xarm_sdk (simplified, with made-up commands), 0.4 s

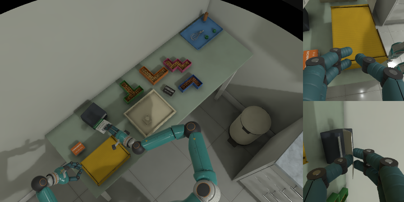R 654 -133 152, 93 16 -34, 33 5 94, 0, tips 0 -7 145, 12 6 146, -12 6 146. L 575 127 170, -13 -73 -67, -99 17 0, 5, tips 0 11 145, 12 -10 147, -12 -11 147. Base. Camera 162 94 1714, 26 -31 -91, -68 -73 5
right.set_servo_cartesian([654.2, -133.3, 151.5, 109.8, -0.5, 99.8])
right.set_gripper_position(0)
right.move_thumb(0.0, -7.4, 145.2)
right.move_index(11.5, 5.8, 146.4)
right.move_middle(-11.5, 5.8, 146.3)
left.set_servo_cartesian([575.3, 126.9, 169.5, 179.7, -47.9, -99.6])
left.set_gripper_position(32)
left.move_thumb(0.0, 11.5, 145.4)
left.move_index(11.5, -10.1, 146.9)
left.move_middle(-11.5, -10.5, 146.9)
base.move(0.0, 0.0, 0.0)

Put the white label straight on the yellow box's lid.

right.set_servo_cartesian([587.5, -75.2, 167.9, 109.8, -0.5, 97.4])
right.move_thumb(0.0, -1.2, 141.5)
right.move_index(11.5, 0.6, 143.5)
right.move_middle(-11.5, -0.3, 143.6)
left.set_servo_cartesian([575.3, 127.1, 169.6, 179.7, -47.8, -99.5])
left.move_index(11.5, -10.0, 146.9)
left.move_middle(-11.5, -11.0, 146.3)
base.move(0.1, 0.0, 0.0)
